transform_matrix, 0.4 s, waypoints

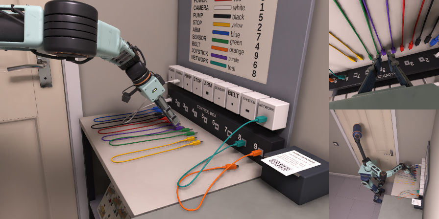R 689 77 49, 59 0 -81, 1 100 0, 22. Base. Camera 249 -744 405, 42 84 -33, 90 -44 1
matrix: -0.809 0.012 0.588 0.689 0.011 1.000 -0.004 0.077 -0.588 0.003 -0.809 0.049; gripper: 0.022
base: 0.000 0.000 0.000

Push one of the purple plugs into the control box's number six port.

matrix: -0.815 0.012 0.579 0.679 0.008 1.000 -0.008 0.076 -0.580 -0.002 -0.815 0.034; gripper: 0.010
